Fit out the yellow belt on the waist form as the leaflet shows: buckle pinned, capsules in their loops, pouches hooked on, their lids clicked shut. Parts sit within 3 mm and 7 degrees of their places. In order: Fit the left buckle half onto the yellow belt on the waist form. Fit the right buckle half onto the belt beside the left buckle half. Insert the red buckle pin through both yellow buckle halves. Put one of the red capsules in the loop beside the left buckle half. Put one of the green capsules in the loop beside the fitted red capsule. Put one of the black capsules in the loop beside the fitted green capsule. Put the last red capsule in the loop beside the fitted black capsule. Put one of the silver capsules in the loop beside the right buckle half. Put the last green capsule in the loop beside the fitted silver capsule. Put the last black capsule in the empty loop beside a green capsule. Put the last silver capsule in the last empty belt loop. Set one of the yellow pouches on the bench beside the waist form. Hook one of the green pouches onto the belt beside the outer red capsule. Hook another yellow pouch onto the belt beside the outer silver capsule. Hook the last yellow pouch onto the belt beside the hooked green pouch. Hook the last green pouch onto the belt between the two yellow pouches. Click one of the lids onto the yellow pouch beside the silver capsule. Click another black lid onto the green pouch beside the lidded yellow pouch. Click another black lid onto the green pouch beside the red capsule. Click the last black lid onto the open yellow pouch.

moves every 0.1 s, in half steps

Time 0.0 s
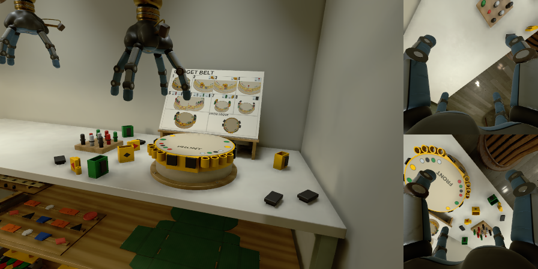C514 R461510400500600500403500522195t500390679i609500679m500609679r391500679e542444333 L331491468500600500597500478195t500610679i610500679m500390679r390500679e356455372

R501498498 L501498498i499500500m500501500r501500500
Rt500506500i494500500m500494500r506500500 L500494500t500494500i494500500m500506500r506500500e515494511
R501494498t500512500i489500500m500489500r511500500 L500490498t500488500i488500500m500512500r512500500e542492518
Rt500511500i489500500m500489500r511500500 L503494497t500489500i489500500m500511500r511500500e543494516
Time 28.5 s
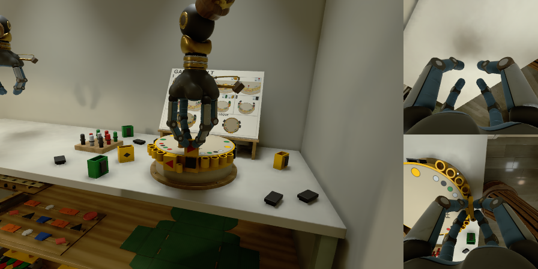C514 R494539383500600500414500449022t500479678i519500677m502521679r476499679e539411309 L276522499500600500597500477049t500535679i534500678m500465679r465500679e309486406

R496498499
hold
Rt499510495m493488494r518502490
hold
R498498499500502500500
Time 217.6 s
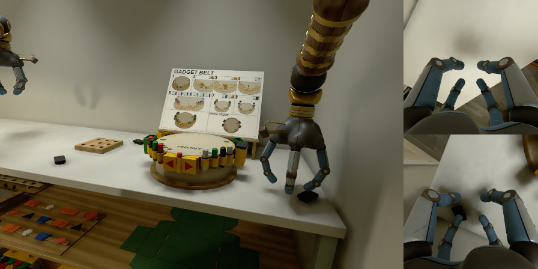C514 R563565382500600500542500591069t500456679i544501679m500544679r456500679e527443299 L276522499500600500597500477049t500535679i534500678m500465679r465500679e309487406

R497520497
R498514499
R494510500
R490508501r498501501
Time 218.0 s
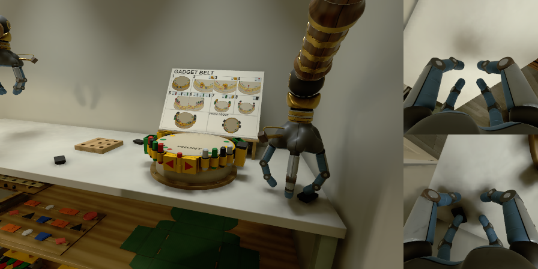C514 R563568382501600500542500591069t500456679i544501679m500544679r457500678e526444300 L276522498500600500597500477049t500535679i534500678m500465679r465500679e309487406

R482508503
R475508507r498500502
R469508508r500500502
R467508507r501500502
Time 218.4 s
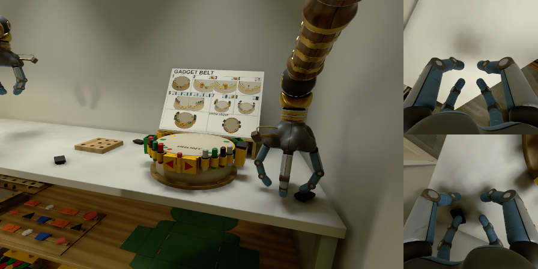C514 R559568383502600499542500591069t500456679i544501679m500544679r453500678e526445299 L276522498500600500597500477049t500535679i534500678m500465679r465500679e309487406

R472508505
R478508504r503499502
hold
Rr504499501
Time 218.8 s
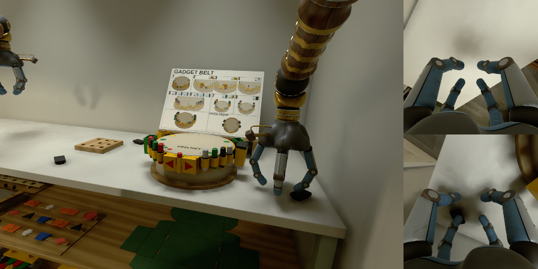C514 R556568384503600499542500591069t500456679i544501679m500544679r454500679e525445299 L276522498500600500597500477049t500535679i534500678m500465679r465500679e309487406

hold
Rr503499501
R491508498
R491498498502504506500e501498502
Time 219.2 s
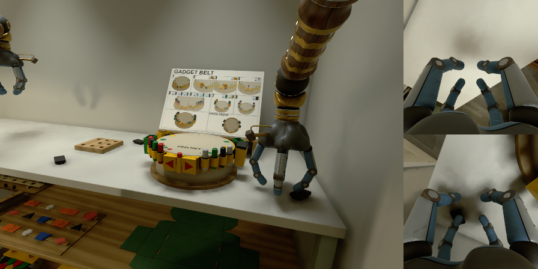C514 R556568384502600499543500590069t500456679i544501679m500544679r456501679e525445299 L276522498500600500597500477049t500535679i534500678m500465679r465500679e309487406

R493486498502508506500e501494498
R497460497503516503500r500498500e505486486
R501436496503524503500t500504500i497499500m500496500r503500499e507476480
R511428493501528502500t500504499i496499499m500495499r506501498e508474481
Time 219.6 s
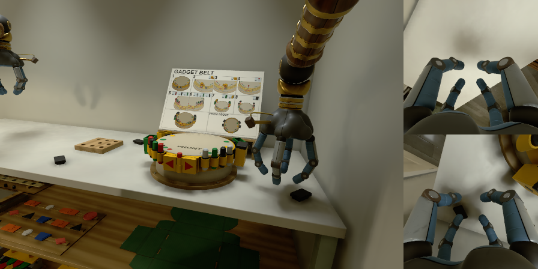C514 R556558384500600500555500583065t500458679i543500679m500543679r459499679e526441296 L276522499500600500597500477049t500535679i534500678m500465679r465500679e309486406

R521434486500532500500t500508497i489500496m500488496r513501495e508478483
R533456483500532500500t500502499i498500499m500497499r502500499e506486490
R541478481501530502500t500499501i501500501m500502501r496500501
R535502485501528502500
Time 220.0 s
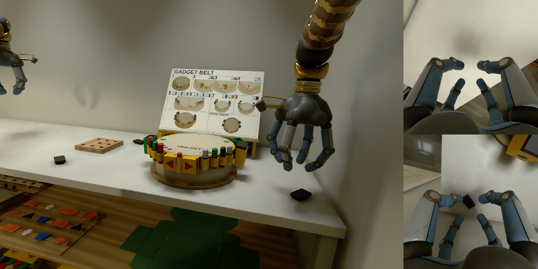C514 R563550381500600500571500570057t500461678i538500677m500538678r463500678e527438292 L276522498500600500597500477049t500535679i534500678m500465679r465500679e309487406

R524520488500522500500
R511530493499516498500
R501534496499512498500
R497526497499508498500
